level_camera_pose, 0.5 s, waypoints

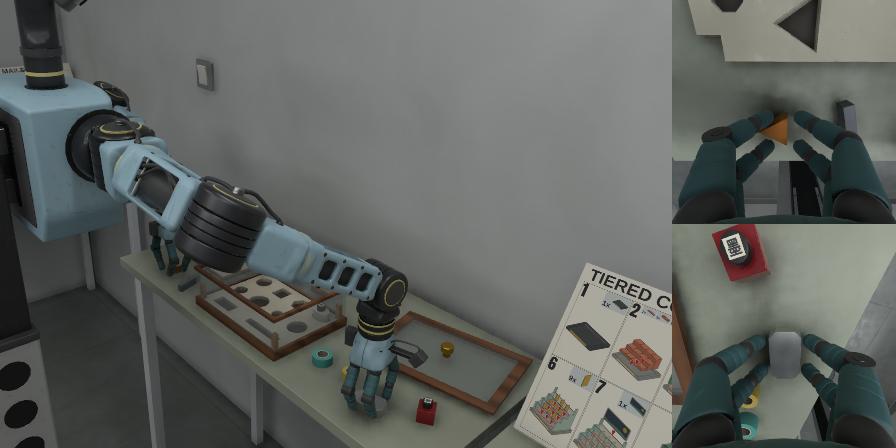R 89 681 826, 0 100 0, -51 0 -86, 38, tips 19 -27 131, 19 27 131, -19 27 131, -19 -26 132. L -360 681 1277, 0 100 0, 68 0 -73, 20, tips 19 18 131, 19 -19 131, -19 -19 131, -19 19 131. Base. Camera 704, 2 40 92, 100 -4 0
R522670457500600500449500414038t500500500i500500500m500500500r500500500 L410670569500600500568500427020t500500500i500500500m500500500r500500500 B500500500

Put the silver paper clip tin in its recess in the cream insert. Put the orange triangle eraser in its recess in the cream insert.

R522671457500600500449500414015t500509498i500486497m500487497r500514497 L410671569500600500568500427004t500493500i500508500m500508500r500491500
